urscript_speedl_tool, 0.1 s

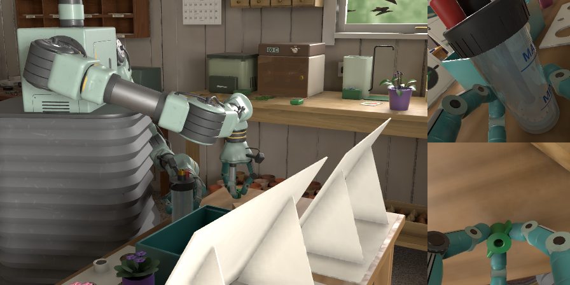R 64 476 1381, 2 100 1, -97 2 -23, 22, tips 0 -19 146, 17 10 147, -16 9 146. L -55 464 1209, 16 15 -98, -99 -2 -16, 32, tips 0 58 146, 6 -4 148, -3 -4 147. Base. Camera 515, 0 23 97, 100 0 0

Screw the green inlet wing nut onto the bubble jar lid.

speedl(in_tool([0.046, 0.076, -0.209, 0.63, 0.05, -1.75]), a=5) # right
rq_move(245) # right
set_thumb([0.000, 0.011, -0.007]) # right
set_index([0.000, 0.000, 0.000]) # right
set_middle([0.000, 0.000, 0.000]) # right
speedl(in_tool([0.000, 0.000, 0.000, 0.00, 0.00, 0.00]), a=5) # left
rq_move(181) # left
set_thumb([0.000, 0.000, 0.000]) # left
set_index([0.000, 0.000, 0.000]) # left
set_middle([0.000, 0.000, 0.000]) # left
set_base([0.000, 0.000, 0.00])
